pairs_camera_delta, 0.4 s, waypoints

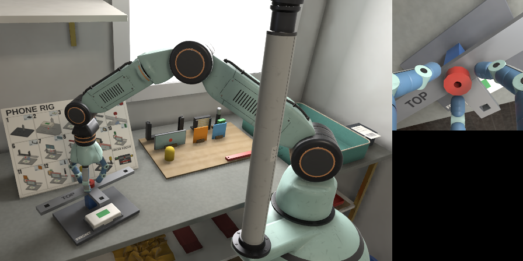R -334 162 1022, -8 87 48, 93 24 -27, 44, tips 0 -30 146, 26 15 146, -26 15 146. Base. Camera 772, 8 -87 -48

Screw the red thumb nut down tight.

position x=+0 y=+0 z=+0 rotation rx=+0.0 ry=-0.2 rz=+0.0 grip=-8 thumb thumb_x=+0 thumb_y=+4 thumb_z=+0 index index_x=-4 index_y=-2 index_z=+0 middle middle_x=+4 middle_y=-3 middle_z=+0 | base forward=+0 left=+0 turn_left=+0.0
